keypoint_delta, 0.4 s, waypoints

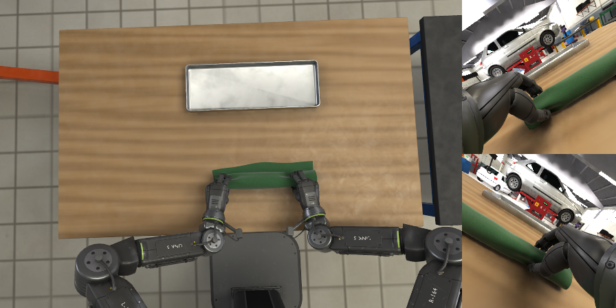R 187 1057 -2, -24 87 42, -2 -44 90, 24, tips 12 19 105, 20 56 106, 5 55 106, -8 36 47, -18 35 43. L -20 1056 -10, 21 88 43, 2 44 -90, 25, tips 13 -18 105, 20 -56 106, 5 -55 106, -8 -34 51, -17 -33 46. Base. Camera 1939, -1 100 8, 100 1 0

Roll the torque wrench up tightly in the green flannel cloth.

R498489549506506418507542397t502524493i499489497m500489496r500500500l500500500 L498491550501504416502541395t501474493i499514496m500512496r500499497l500499497 B500500500
